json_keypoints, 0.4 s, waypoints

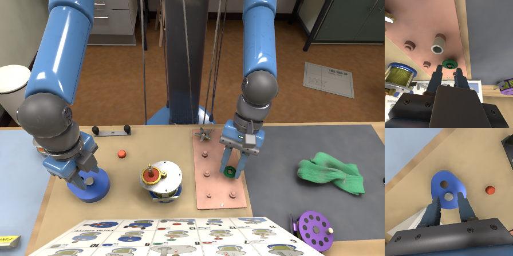R 558 -160 59, 0 0 -100, -95 30 0, 38. L 485 188 39, 45 -14 -88, 28 96 0, 30. Base. Camera 797 94 600, -61 -3 -79, -10 99 4
{"right": {"points": [558.1, -160.4, 179.1, 585.5, -168.9, 59.0, 530.2, -151.6, 59.2]}, "left": {"points": [430.9, 204.1, 144.8, 492.3, 211.5, 39.0, 478.1, 163.8, 39.1]}, "base": [0.0, 0.0, 0.000]}

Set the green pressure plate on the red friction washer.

{"left": {"points": [429.9, 203.9, 142.5, 489.1, 204.1, 36.7, 479.2, 170.8, 36.8]}, "base": [0.1, 0.0, 0.000]}
